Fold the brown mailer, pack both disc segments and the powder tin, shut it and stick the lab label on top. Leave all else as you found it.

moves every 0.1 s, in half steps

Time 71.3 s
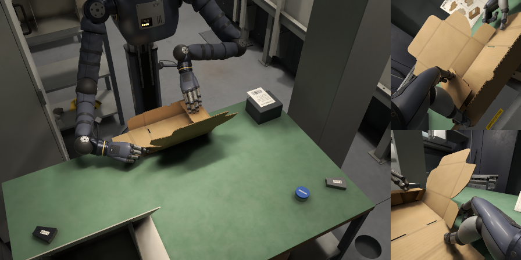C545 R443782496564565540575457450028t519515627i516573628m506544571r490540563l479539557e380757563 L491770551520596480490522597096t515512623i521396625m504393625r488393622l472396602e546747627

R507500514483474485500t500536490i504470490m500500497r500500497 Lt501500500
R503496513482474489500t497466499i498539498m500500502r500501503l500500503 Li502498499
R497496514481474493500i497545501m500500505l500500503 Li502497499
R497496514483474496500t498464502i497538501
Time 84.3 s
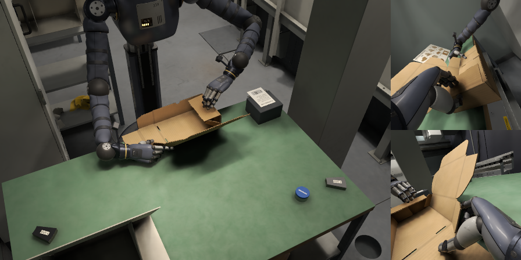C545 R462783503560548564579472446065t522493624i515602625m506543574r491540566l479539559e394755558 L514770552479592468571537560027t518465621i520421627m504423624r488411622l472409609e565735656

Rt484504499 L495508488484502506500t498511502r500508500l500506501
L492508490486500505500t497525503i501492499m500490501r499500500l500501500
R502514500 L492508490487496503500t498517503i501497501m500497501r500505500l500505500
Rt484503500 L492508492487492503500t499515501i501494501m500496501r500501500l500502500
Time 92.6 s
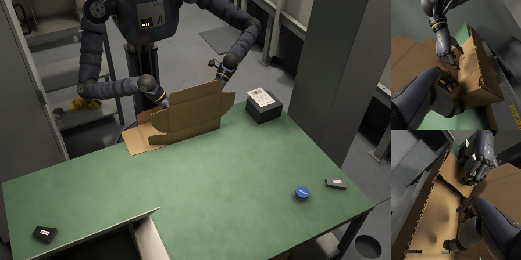C545 R477778530504595470599500513051t515502624i515592625m506543574r490540566l479539560e381758563 L511774549496593464576526560043t515482625i521425625m504425625r488430622l473428609e564736652

R498530500
R498534500502500500500
R499532498
R499532498502500499500
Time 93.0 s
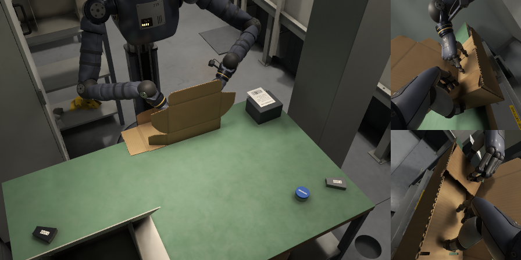C545 R476785530504596471599500513051t515501624i515591625m506543574r490540566l479539560e380759565 L511774549496593464576526560043t515482625i521425625m504425625r488430622l473428609e564736652

R499532498 L500504498502502500500t500499500
R497532497i500501500 L500508494504514499500i500501500
R495532495 L502514486505528495500t500496500i500502500r500499500l500499500
Rt503502501i502502500 L504520483507534498500t501491499i500504500m500502500l499500500
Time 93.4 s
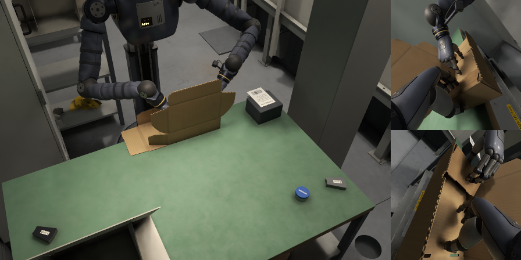C545 R477785530504596471599499513052t513500624i513591625m506543574r490540566l479539560e380760566 L511775549493594467584523549042t515482625i521425625m504425625r488430622l473428609e564735648

Rt504502501 L504520485510532501500
Ri503502500 L505518487512522501500t501491499i500503500m500502500r500501500l500501500
L503518488512514501500t500492499i500503500
R495532495t505503501i503503501 L502518490514508502500t499491498i500505499m500502499r500502500l501502500
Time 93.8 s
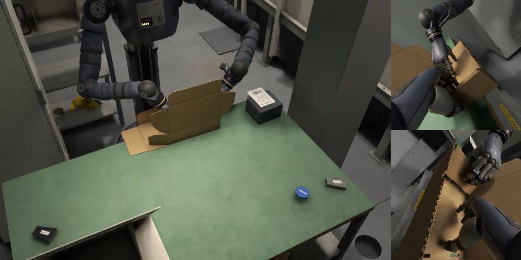C545 R477785530504595471599499512052t513500624i514591625m506543574r490540566l479539560e380760566 L512778548488596476590521538036t516478624i521428625m504427625r488430622l472429609e562736642

Ri503503501 L502518492514504502500t499490498
Rt506503501 L502514492510502501500t500490498i500505499m500503499r500502500
Rt504502501i502502500 Lt501490498i500505499
Rt503509501i502493501m500500498r500500498l500500499 Lt501489498
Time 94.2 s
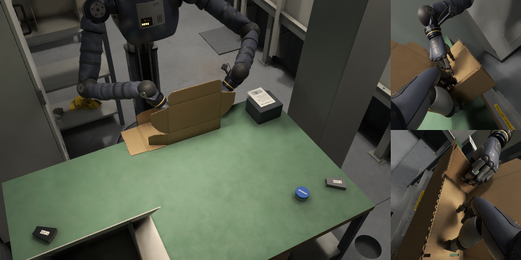C545 R477785530504595471599499513052t513501625i514591626m506543574r490540566l479539560e380760566 L513779548488597481591519538030t515475623i521430625m504430624r488432622l473430609e561735639

Rt503519500i502482500m500500497r500500497l501500497 Lt501489498i500505499m500502500l500501500
Rt503531498i503472498m500500497r500500497 Lt501488498i500506499
Rt503532498i503471498m500500497r500500497l501501497 L498508493t501487497
Rt505527498i504476498m500500497r500500497l501500497 L498508493504502493500t501486497i500506499m500502500
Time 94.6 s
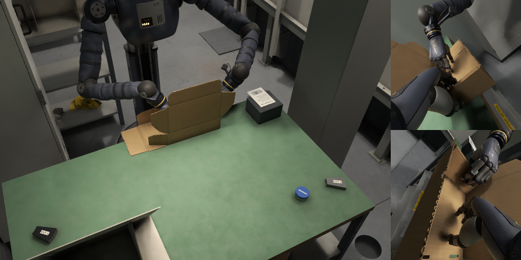C545 R477785530505595470599498513030t510516624i514579626m506543571r490540563l479539557e380760566 L513779549488598482591518538027t515474623i521431624m504431624r488433622l473431610e561735639

Rt505507500i503491500m500500497r500500497 L499508496507502487500t501486497i500507499e504484485
Rt504493501i502500500m500500497r500500497l500500498 L499506496508502485500t501485496i500509498m500503499r500502500l500502500
Rt503488501i501504500m500500497r500500497l500500498 L500506498508502485500t501485496i500509498m500503499r500503500
R491534496504500507500t503484501i501507500m500500497l500501498 L500504498510502486500t501485496i500510498m500504500l500503500
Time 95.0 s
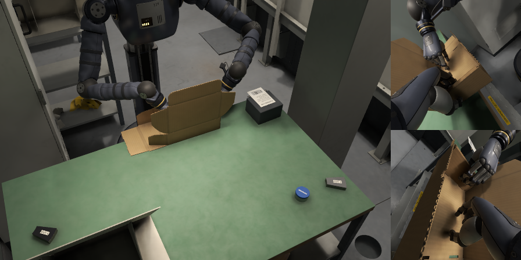C545 R477785530507595471599497513021t511526623i514578625m506544567r490540559l479539553e380760566 L514780549500599488593505537018t515467622i521434624m504434624r488435622l473432610e562732636

Rt503482502i501508501m500500497r500501498 L500502498507502487500t501485496m501504500r500502500
Rt504482502i501509501m500501499r499502500l500501500 L500502498504502493500t502484495i500512497m501505499r500502500l500502500
Rt504483502i501510501m500501501l500501501 L502500499t502482494i500514496m500506498r500503500l500503500
Rt504484501i501510500m500500503r500501502l500500502 L502500499t502480493i500515496m500506498
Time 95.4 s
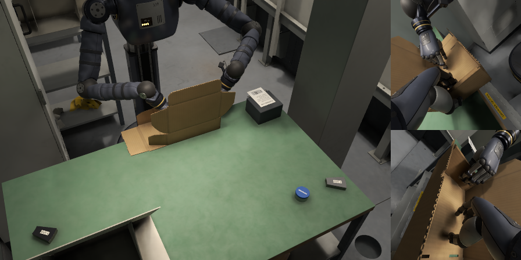C545 R477785530506596471599498513028t511519624i514579626m506544566r490541559l479541553e380760566 L514779549504599490593500537017t515467623i521435625m504435624r487436622l473436610e562730634

R495534497m500499504r500500503l500499502 L502498499499500504500t502479492i499516495m500507498r500505498
Rt504485501i501511500m500499504r500499503l500499503 L504498501497500514500t502477492i499517495r500506498l500501500
Rm500500503r500499503 L506498501493500521500t503476490i499517494m500508497l500502500
Rm500500502l501500502 L508498502490500524500t503474490i500518494m501508497r501504499
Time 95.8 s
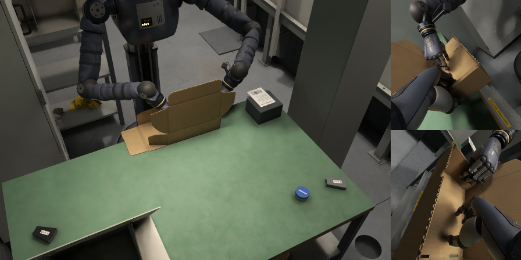C545 R477785530506596471599498513032t510514624i514579626m506543570r490540562l478540556e380760566 L515779550493599486592512536014t514465623i520437625m504437624r487438622l472438610e562732637

Rm500500502r500500502 L508498502489500526500t504474489i500519493m501509497r501505498l500502500
Rt505489500 L506496501491500527500
Rl500500501 L502496500491500527500t504475489i499518493m500509497r500505498l500502500
Rt505490500m500500501 L500496498489500528500t504475488l500504499
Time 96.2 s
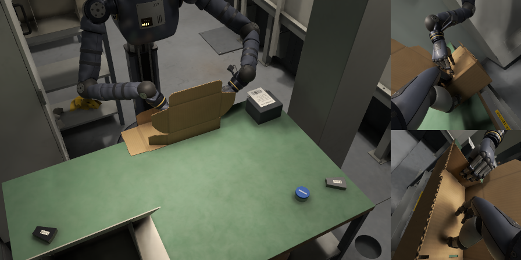C545 R477785530506596471599498514036t510510624i514579626m506543572r490541564l479540558e380760566 L515779551475594479588532535005t514461622i521442624m504442623r488441621l472438610e562737642

R492534498i501511500r500500501 L500496498490500524500t505473487i499515494l501504499
L500494498494500515500t506472487i499516494m500506498l501505499
Ri501511500 L499494496t506471486i499516493m500507497r501504499
Lt506470485i499517492
hold
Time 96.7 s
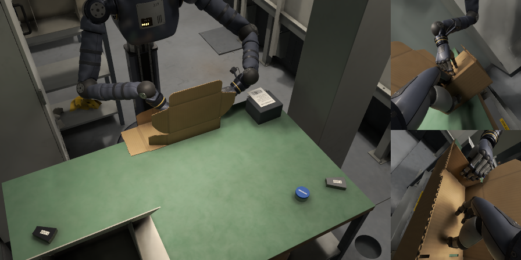C545 R477785530506596471599498514037t510510624i514580626m506543572r490541565l479540558e380760566 L515779551467592477586539533004t514462622i520443624m504442624r488441621l472437610e560739644

L497494495498498500500t507468484i500518492m501508497r500504498l502507498
L495494495502498490500
L493496494507498481500t507467482i499519491m501508496r500505498
L491496494510498476500t507466481m500508495l501505499e513472483
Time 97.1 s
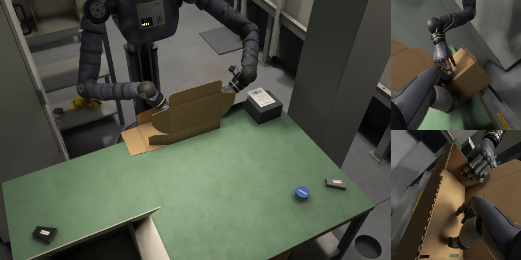C545 R477785530506596471599498514037t510510624i514580625m506543572r490541565l479540558e380760566 L515779551476595479589530534004t515462623i524443624m504443624r487442621l473439609e561737642

L491498494511498474500e512470478
L491500496510498476500t506464479i495519490
L489500495510498476500
L489500493511500474500
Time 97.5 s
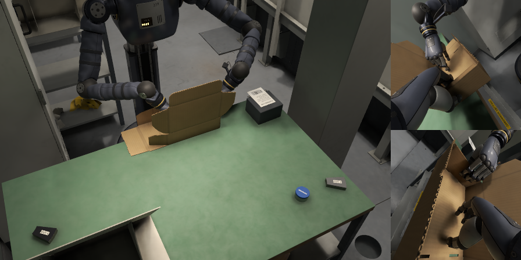C545 R477785530506596471599498514037t510510624i514581625m506543572r490541565l479540558e380760566 L515779551493599486592512537003t515462623i521444624m504443623r487443620l473442609e563732637

L490502491511500474500
L490502489511498474500
L492502490508498477500
L494502490505500487500
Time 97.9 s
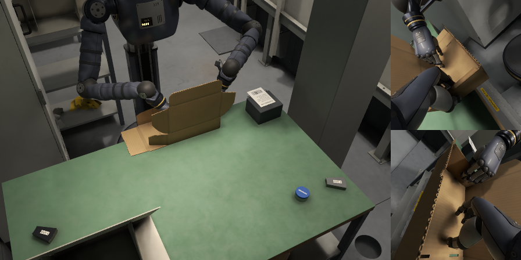C545 R477785530506595471599498513038t510510624i514581625m506543572r490541565l479540558e380760566 L514780551515599495592488537003t514463623i517445623m504444622r488445620l473443609e562728630

Lt508462478i503517493
hold
hold
R494510499503500505500 L495502497500500500500
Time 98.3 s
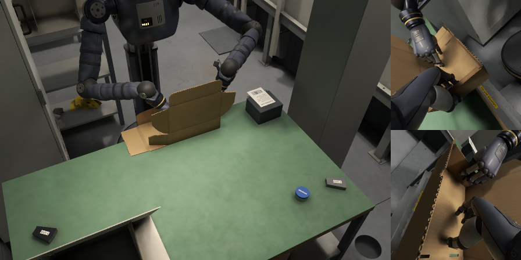C545 R477785530506596471599498513038t510510624i514581625m506543572r490541565l479540558e380760566 L515779550517598496592486537003t517463623i525445623m504445622r488445619l473443609e561728629

R496482501501500504500t505492500i501511500m500500501l500500501
R502446509498498501500t503494500i501510500m500500502r500500501
R503418519494500500500t501496500i500505500 L500502502
R504418532490506498500t500497500r500500501l501500501
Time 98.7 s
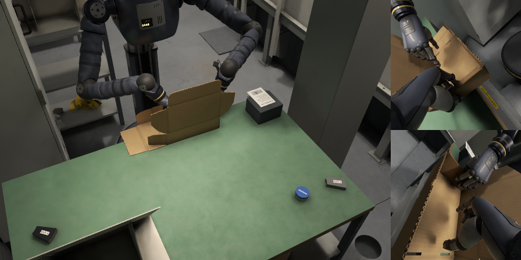C545 R476775532505595469599500514053t515500625i515594626m506543574r490541565l478539559e381757563 L514779550517599496592486537003t518463623i526445623m504445622r488445619l473443609e562728629

R507430539489514495500 L498502500
R510458542490522491500 L500502500
R512482542490528489500
R510494540489530487500 Lt503461477i494518491
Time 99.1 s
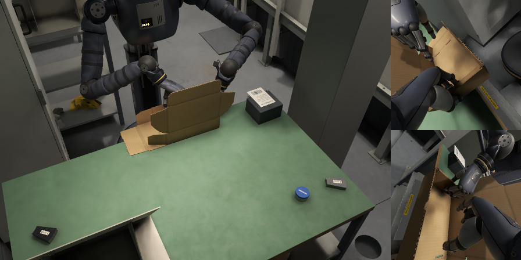C545 R478764541505592461600494498055t515499625i515595626m506543574r490541566l479539559e384760566 L514779550517599496592486537003t518463623i526445624m504445622r488445619l473443609e562728629

R510496540489530487500
R510496540489532487500 L498502500
R510496540489532487500 Lt505463478i500518492m501507497
R510494540489530487500
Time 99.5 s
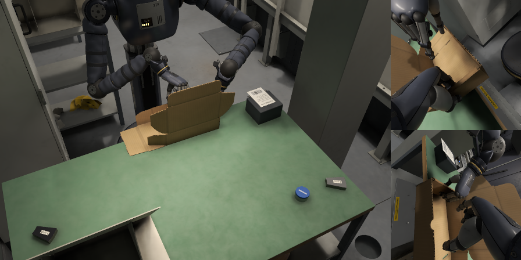C545 R480763548504588453596484478055t515499625i515595626m506543574r490541566l479539559e389767577 L514779550517599496592486537003t514462623i518444623m504444622r487444620l473443609e562728629

R510494540488530489500e528522544
R510496540488532489500e529514532
R513496538487532486500e530514535
R519498540487532486500e538516547
